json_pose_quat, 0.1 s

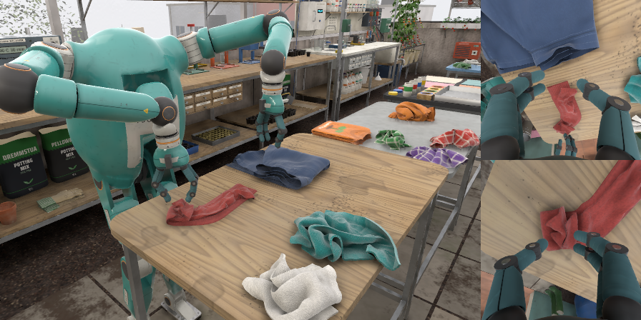R 392 -106 866, 6 5 -100, 68 73 8, 39, tips 0 -29 146, 12 28 146, -12 27 147. L 440 221 952, 0 0 -100, 97 -23 0, 49, tips 0 34 146, 12 -33 147, -12 -32 147. Base. Camera 1088 -558 1317, -65 65 -39, 71 71 -1
{"right": {"position": [0.392, -0.106, 0.866], "rotation": [0.017, 0.369, 0.929, 0.036], "gripper": 0.039, "thumb": [0.000, -0.029, 0.146], "index": [0.012, 0.028, 0.146], "middle": [-0.012, 0.027, 0.147]}, "left": {"position": [0.440, 0.221, 0.952], "rotation": [0.000, -0.786, -0.618, -0.002], "gripper": 0.049, "thumb": [0.000, 0.034, 0.146], "index": [0.012, -0.033, 0.147], "middle": [-0.012, -0.032, 0.147]}, "base": [0.000, 0.000, 0.000]}

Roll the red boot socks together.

{"right": {"position": [0.387, -0.111, 0.865], "rotation": [0.029, 0.368, 0.927, 0.065], "thumb": [0.000, -0.029, 0.145], "middle": [-0.012, 0.028, 0.147]}, "left": {"thumb": [0.000, 0.033, 0.146], "middle": [-0.012, -0.033, 0.147]}}
